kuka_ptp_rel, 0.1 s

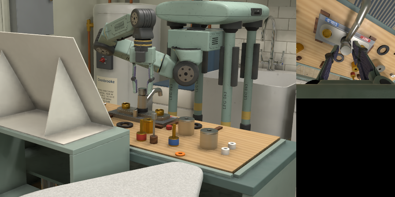R joints 60 107 -61 120 -60 105 -136, 576 29 125, 0 0 -100, -42 91 0, 39. Torso joints 572. Camera 1732 893 412, -79 -57 -22, -59 81 2

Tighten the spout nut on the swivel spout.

; hold
